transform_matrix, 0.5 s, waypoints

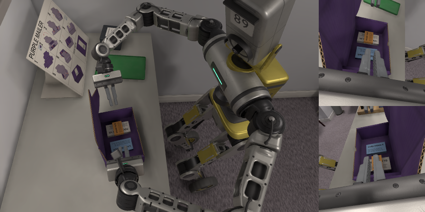R 481 -86 149, -6 84 -55, 100 7 0, 8. L 481 122 149, -5 -84 -55, -100 7 0, 8. Base. Camera 495 419 892, -21 -50 -84, -96 27 8
right matrix: -0.042 0.997 -0.057 0.481 0.544 0.071 0.836 -0.086 0.838 0.004 -0.546 0.149; gripper: 0.008
left matrix: -0.036 -0.998 -0.055 0.481 -0.544 0.066 -0.837 0.122 0.838 0.000 -0.545 0.149; gripper: 0.008
base: 0.000 0.000 0.000

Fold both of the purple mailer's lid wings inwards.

right matrix: 0.058 0.994 0.091 0.474 0.569 -0.108 0.815 -0.146 0.820 0.004 -0.572 0.149; gripper: 0.015
left matrix: 0.058 -0.994 0.092 0.472 -0.564 -0.108 -0.818 0.182 0.824 -0.005 -0.567 0.149; gripper: 0.014
